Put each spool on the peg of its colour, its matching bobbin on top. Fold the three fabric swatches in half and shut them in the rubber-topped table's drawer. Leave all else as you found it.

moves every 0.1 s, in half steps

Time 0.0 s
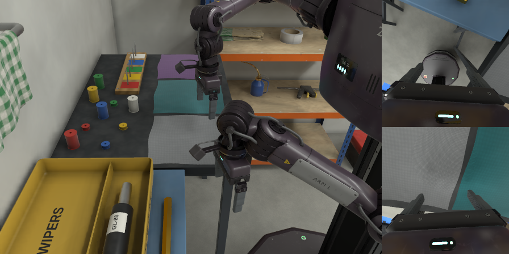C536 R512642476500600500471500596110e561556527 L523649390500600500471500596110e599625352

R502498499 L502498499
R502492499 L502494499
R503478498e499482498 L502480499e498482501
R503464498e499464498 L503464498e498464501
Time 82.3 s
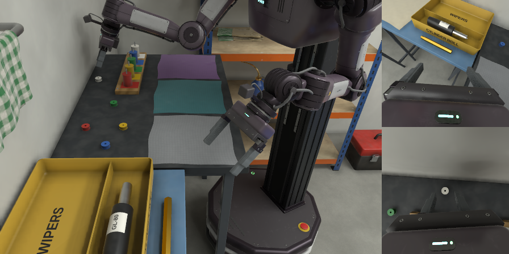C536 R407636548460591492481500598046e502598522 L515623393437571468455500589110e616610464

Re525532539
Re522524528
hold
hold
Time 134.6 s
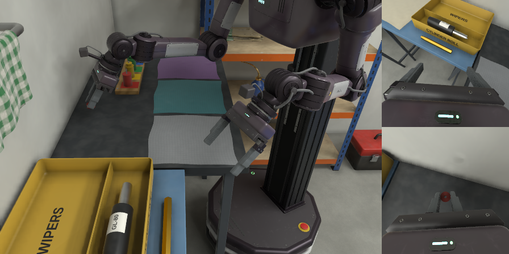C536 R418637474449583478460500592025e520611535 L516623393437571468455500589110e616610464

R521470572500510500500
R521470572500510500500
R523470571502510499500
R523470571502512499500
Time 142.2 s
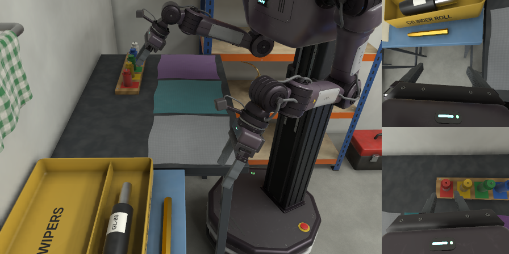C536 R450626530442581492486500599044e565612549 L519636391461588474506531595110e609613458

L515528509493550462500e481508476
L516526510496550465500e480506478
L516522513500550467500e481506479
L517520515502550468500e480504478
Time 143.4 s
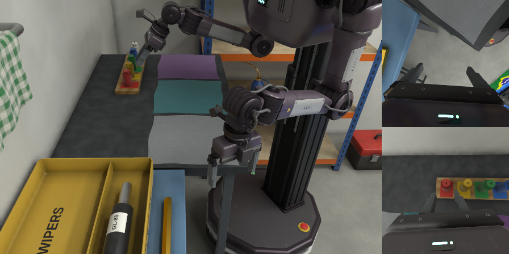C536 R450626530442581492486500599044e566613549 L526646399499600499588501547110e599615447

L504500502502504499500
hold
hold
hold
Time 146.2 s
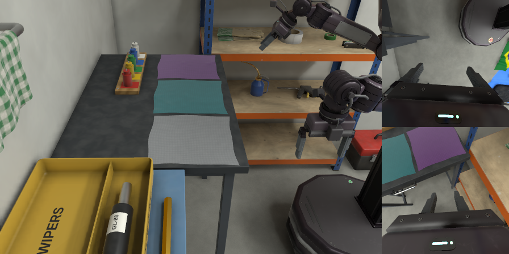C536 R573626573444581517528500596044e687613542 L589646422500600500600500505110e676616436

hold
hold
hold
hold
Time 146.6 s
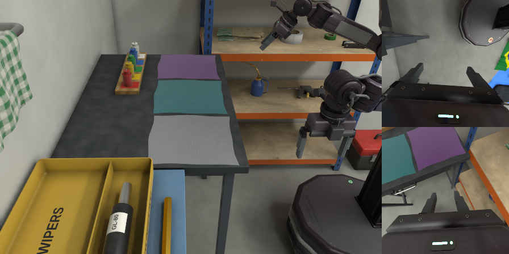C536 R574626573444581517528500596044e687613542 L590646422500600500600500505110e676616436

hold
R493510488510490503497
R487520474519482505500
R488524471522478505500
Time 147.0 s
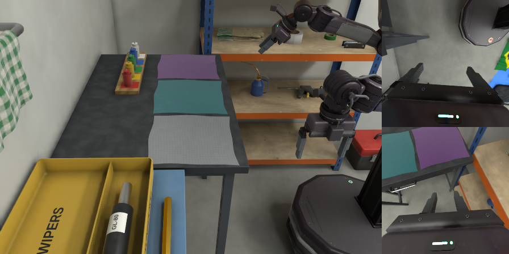C536 R572629569440578519520491598041e691611553 L590646422500600500600500505110e676616436

R487526470521476504497
R484526467521478504497
R484526467524478504500
R485524468524476504500
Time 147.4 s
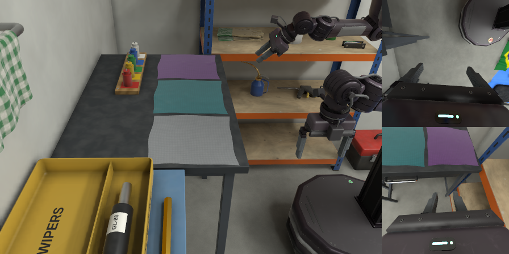C536 R568635563435573521503474597038e689605578 L590646422500600500600500505110e676616436

R488524469522476505500
R487524467522478505500
R487524467521478504500
R485524468521478504500
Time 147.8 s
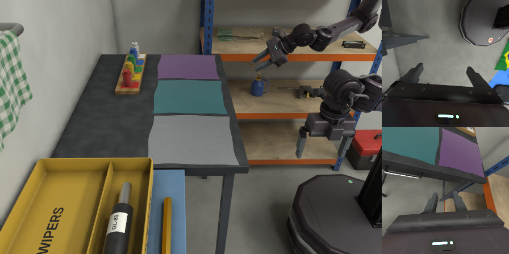C536 R565641556429567521488459590038e679601589 L590646422500600500600500505110e676616436

R487524467524478504500
R487522467524478504500
R487524467522478505500
R487524467522478505500
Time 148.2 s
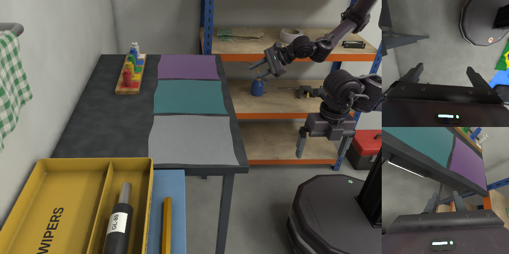C536 R561647549423560520476443578038e672602590 L590646422500600500600500505110e676616436

R487524467522478505500
R486524466522476503500
R486524466522478503500
R487524467522478505500
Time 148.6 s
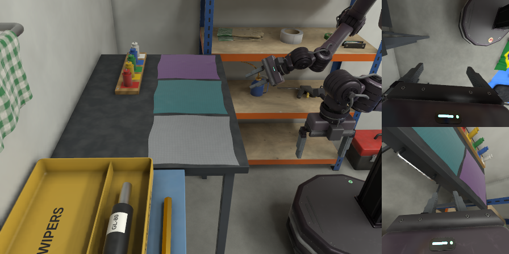C536 R558653541418555517466429562038e667604587 L590646422500600500600500505110e676616436

R487526467522478505500
R488526466521478504500
R487524464521478504500
R487524467522476503500
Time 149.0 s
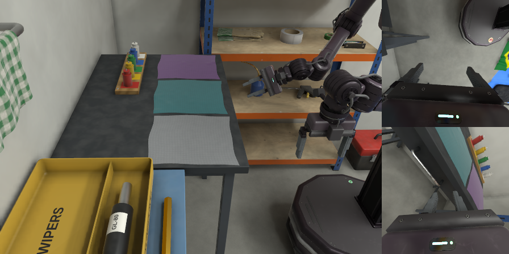C536 R555659534414549511459419542038e663606584 L590646422500600500600500505110e676616436

R487524467524476504500
R487526467522478505500
R488526466521478504500
R488524466521478504500
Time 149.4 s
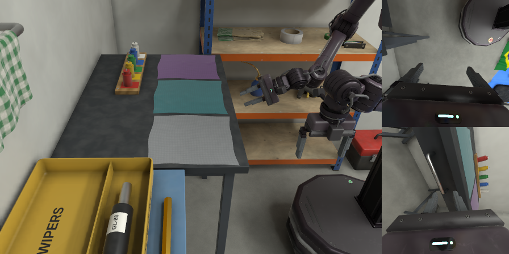C536 R551665527411545504456412520038e658607581 L590646422500600500600500505110e676616436

R488524466522478505500
R487526467524478504500
R488524469521480504500
R494514479511488501500
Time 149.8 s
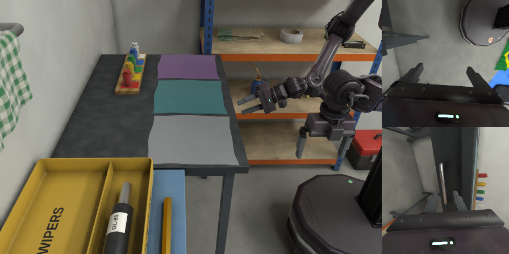C536 R548670520409542497458409499038e653608577 L590646422500600500600500505110e676616436

hold
R503498500500498500500
hold
hold
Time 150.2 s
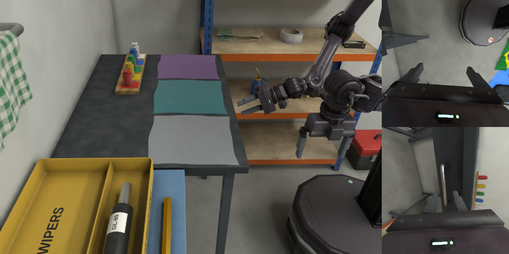C536 R548670520409542496458409499038e653608577 L590646422500600500600500505110e676616436

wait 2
R500500500
hold
R499498498
hold
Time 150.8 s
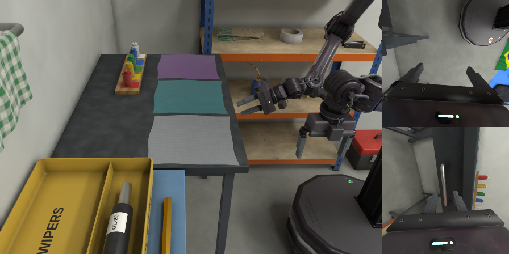C536 R548670520409542496458409499038e652608576 L590646422500600500600500505110e676616436

hold
hold
R474514503500500500497
R448528502
R444526500
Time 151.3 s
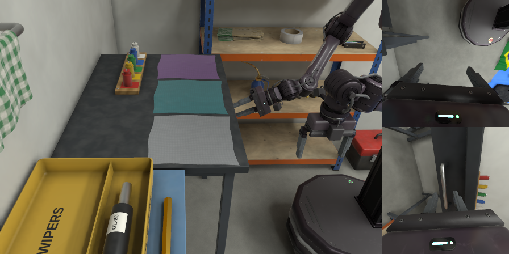C536 R542674520409542496458409498038e649609573 L590646422500600500600500505110e676616436

R458520498
R473512498
R484508500
R493502501
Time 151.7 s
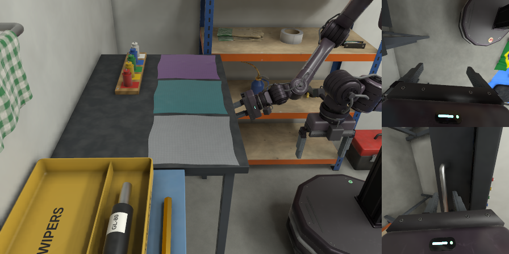C536 R535677519409542496458409499035e644609568 L590646422500600500600500505110e676615436

hold
hold
R503498500500500500465
hold
hold
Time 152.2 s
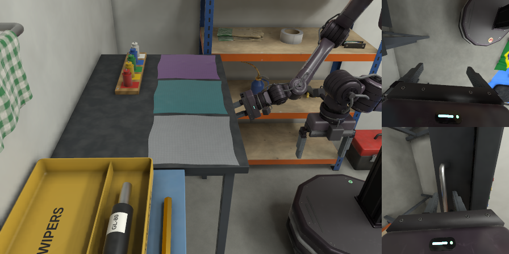C536 R534677520410542496458409499031e644609568 L590646422500600500600500505110e676616436

hold
hold
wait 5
R506498501501502502500
R513498500
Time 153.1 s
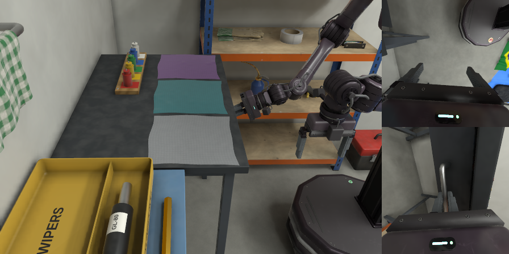C536 R535677520409542496458409498012e644609567 L590646422500600500600500505110e676616436

R524498501
R537498502e511498514
R552498502
R560498501
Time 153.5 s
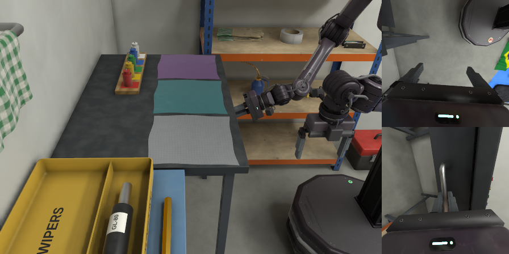C536 R539677520409542497458409498012e646609570 L589646422500600500600500505110e676615436

R565498502
R571498503
R574498503
R576498503
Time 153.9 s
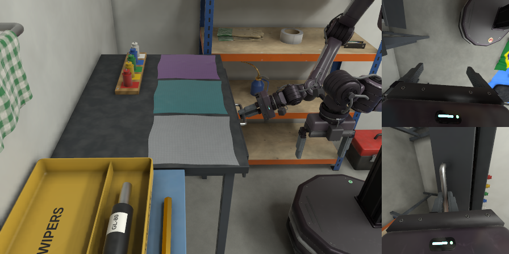C536 R551677520409542497458409498012e653609574 L590646422500600500600500505110e676615436

R576498503
R578498502
R579498504
R579498504
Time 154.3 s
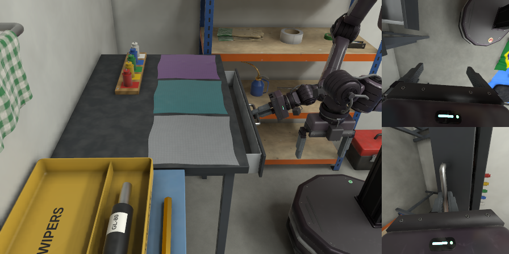C536 R564677520409542497458409498012e660609577 L590646422500600500600500505110e676615436

R579498504
R579498504
R576498503
R575498505
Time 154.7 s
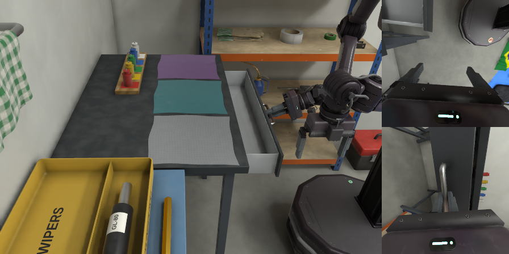C536 R578677521409542497458409498012e667608580 L590646422500600500600500505110e676615436

R569498504
R564498503e520494510
R554498504
R544498504
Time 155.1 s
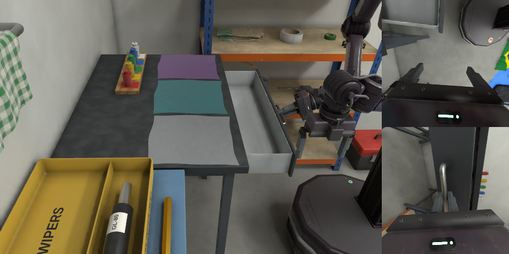C536 R588677521409542497458409498012e672607581 L590646422500600500600500505110e676615436

R532498502
hold
hold
hold
R518498504
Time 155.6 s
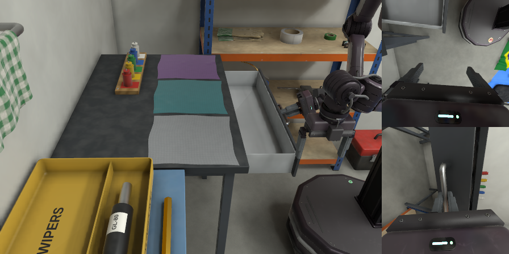C536 R591677521409542497458409498012e673607581 L590646422500600500600500505110e676615436

R521498504
R522498503
R525498503
hold
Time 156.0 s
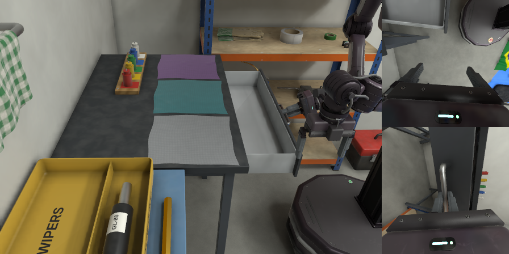C536 R592677521409542497458409498012e673607581 L590646422500600500600500505110e676615436

hold
hold
R525498503
R535498503
R544498504
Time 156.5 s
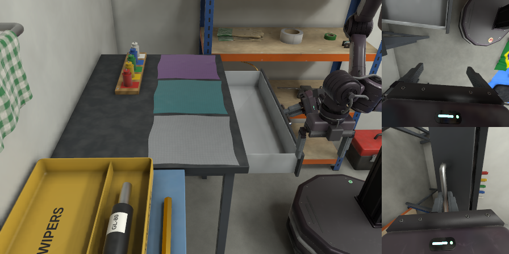C536 R594677521409542497458409498012e674607581 L589646422500600500600500505110e676615436

R544498504
R544498504
R544498504
R544498504
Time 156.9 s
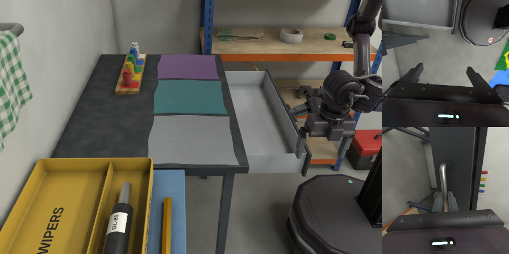C536 R600677522409542497459409498012e677606582 L590646422500600500600500505110e676615436

R544498504
R544498504
R544498504
R541498503
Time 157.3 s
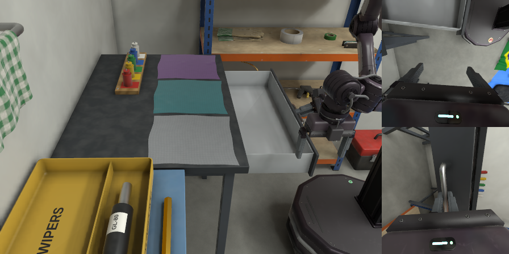C536 R606677522409541497459409498012e680605582 L590646422500600500600500505110e676615436

R538498503
R534498504
R531498504
R525498503
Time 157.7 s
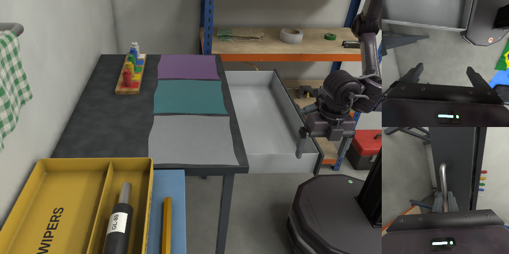C536 R609677522409541497459409498012e682605582 L590646422500600500600500505110e676615436

R521498504
hold
hold
R518498504500500500524
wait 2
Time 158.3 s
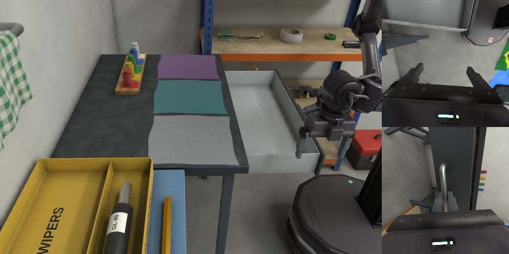C536 R610677522409541497459409498012e682605582 L590646422500600500600500505110e676615436

R515498503
hold
hold
hold
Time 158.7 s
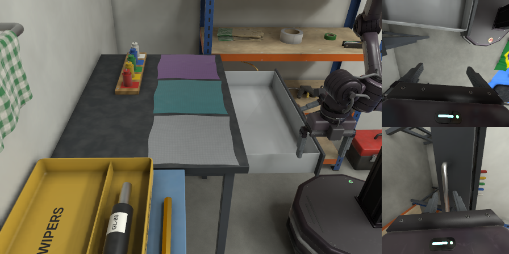C536 R612677522409542497458409498036e683605582 L590646422500600500600500505110e676615436

hold
hold
hold
hold
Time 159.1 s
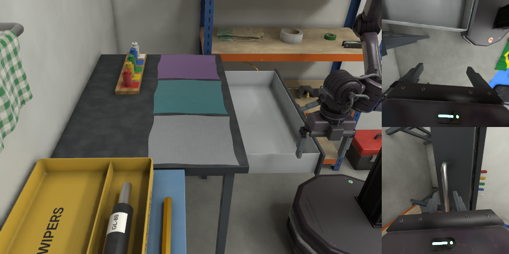C536 R612677522409542497459409498036e683605582 L590646422500600500600500505110e676616436

R534484501500500497500e523490507
R560472501e549478510
R547480501e538484506
Re514494502
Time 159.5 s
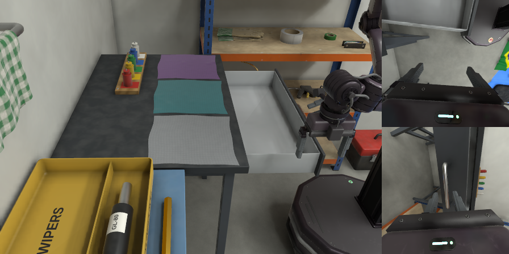C536 R620674523410543497457410498036e689602584 L590646422500600500600500505110e676615436

hold
hold
hold
hold
